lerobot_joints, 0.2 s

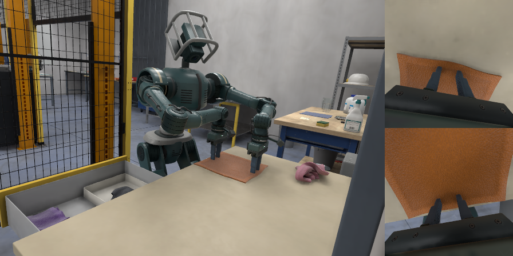R joints 73 15 -93 118 -108 91 -89, 293 8 174, 1 0 -100, 21 -98 0, 36. L joints 78 18 -88 82 -102 87 -103, 492 47 175, 0 1 -100, 21 -98 0, 35. Torso joints 378. Base. Camera 1024 -820 568, -72 65 -24, 66 75 8
{"right_j1.pos": 73.2, "right_j2.pos": 14.8, "right_j3.pos": -92.7, "right_j4.pos": 117.8, "right_j5.pos": -108.0, "right_j6.pos": 91.4, "right_j7.pos": -88.9, "right_grip.pos": 33, "left_j1.pos": 77.6, "left_j2.pos": 18.2, "left_j3.pos": -88.1, "left_j4.pos": 82.3, "left_j5.pos": -101.7, "left_j6.pos": 86.6, "left_j7.pos": -103.5, "left_grip.pos": 32, "t1.pos": 378.1, "forward.pos": 0.0, "left.pos": 0.0, "turn_left.pos": 0.0}

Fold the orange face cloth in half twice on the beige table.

{"right_j1.pos": 73.3, "right_j2.pos": 14.8, "right_j3.pos": -92.6, "right_j4.pos": 117.8, "right_j5.pos": -107.8, "right_j6.pos": 91.5, "right_j7.pos": -88.9, "right_grip.pos": 30, "left_j1.pos": 77.6, "left_j2.pos": 18.2, "left_j3.pos": -88.1, "left_j4.pos": 82.3, "left_j5.pos": -101.7, "left_j6.pos": 86.6, "left_j7.pos": -103.5, "left_grip.pos": 32, "t1.pos": 378.0, "forward.pos": 0.2, "left.pos": -0.1, "turn_left.pos": 0.0}
